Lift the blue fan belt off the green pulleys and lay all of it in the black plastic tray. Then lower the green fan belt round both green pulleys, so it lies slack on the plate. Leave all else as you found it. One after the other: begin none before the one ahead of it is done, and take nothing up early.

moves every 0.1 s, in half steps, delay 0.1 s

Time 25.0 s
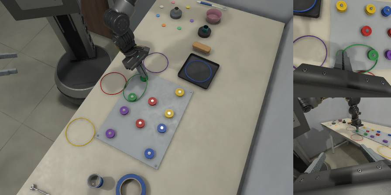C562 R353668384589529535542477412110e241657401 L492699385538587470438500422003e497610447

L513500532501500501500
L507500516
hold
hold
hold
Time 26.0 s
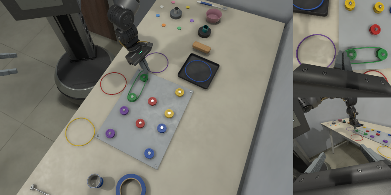C562 R353668383589529535542477412110e241657401 L494701391537588470437500422003e502612454

L510522499499512499500e517534514
L514514491499522499500e526542528
L518508487499528499500e531542542
L518502484500534500500e527534544
L515500482500538500500e527536549
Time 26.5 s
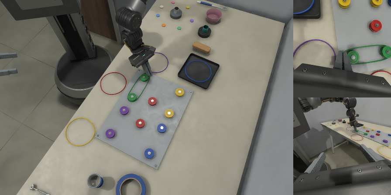C562 R353668383589529535542477412110e241657401 L497705390532588464425500433003e506619459

L511500480497538500500
L510500479497538500500
L507500479497538500500
L504500476500540500500
L501500476500540500500
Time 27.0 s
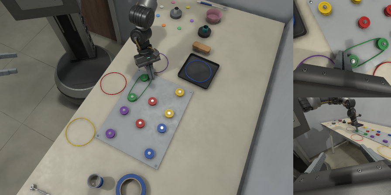C562 R353668384589529535542477412110e241657401 L500705384518587454407500463003e511626468

L497500475499540501500
L494500475497538500500
L491500472497538500500
L489500469499538499500
L486500472500534500500
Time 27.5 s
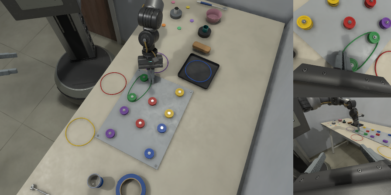C562 R353668384589529535542477412110e241657401 L498705377502587450400500497003e512628470

L486500475499528501500
L490500484499518501500
hold
L499500499500504500500
hold
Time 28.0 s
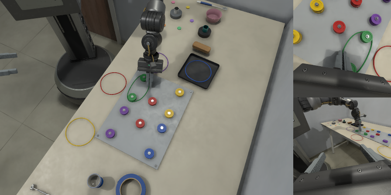C562 R353668383589529535542477412110e241657401 L496705373493586450401500514003e511628467

L500500500500500500500
hold
L500500500500500500512
hold
hold
hold
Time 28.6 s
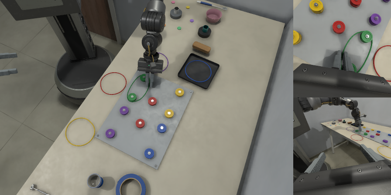C562 R353668383589529535542477412110e241657401 L496705373492587450401500515015e511628466

L500498500
L500488500
L500474500
L500456503e497474503
L499442507501500499513e497470506
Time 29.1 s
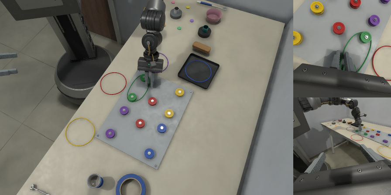C562 R353668383589529535542477412110e241657401 L496702373492587451401500515015e511627467

L497436520e501474518
L496434535503500500536
L493432558
L490432572503500500538
L490438575
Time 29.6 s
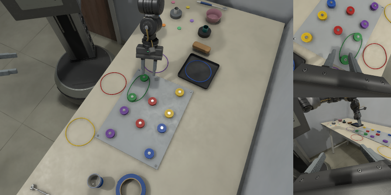C562 R353668383589529535542477412110e241657401 L495684382493587451401500515053e513621478

L492446565503500500515
L495460548
L496476530
L497490514
hold
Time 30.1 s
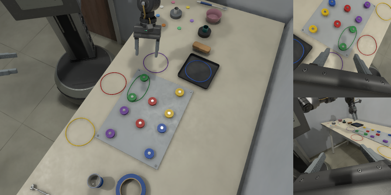C562 R353668384589529535542477412110e241657401 L494674395493588452401500515075e514621486

hold
hold
hold
hold
hold
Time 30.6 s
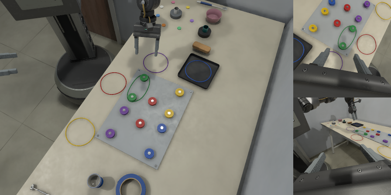C562 R353668383589529535542477412110e241657401 L493673395493588453401500515075e514621486

hold
hold
hold
hold
hold
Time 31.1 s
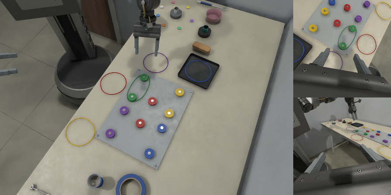C562 R353668383589529535542477412110e241657401 L493673395493588453401500515075e514621486

done
